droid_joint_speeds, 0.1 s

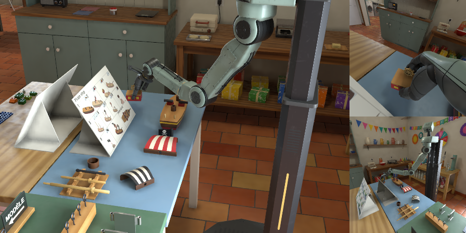R joints 29 28 75 -15 -62 57, 713 -364 84, 39 9 -92, 25 -97 1, 50, tips 19 20 149, 31 89 150, 8 90 149, -13 51 68. Torso joints 634. Base. Camera -81 1479 963, 26 -85 -45, -95 -30 1

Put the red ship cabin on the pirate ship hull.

[-0.09, -0.46, 0.94, -0.06, -0.51, -0.02, 0.69, 0.000, 0.000, 0.000, 0.000, 0.000, 0.000, 0.000, 0.000, 0.000, 0.000, 0.000, 0.000, 0.001, 0.000, 0.000, 0.00]
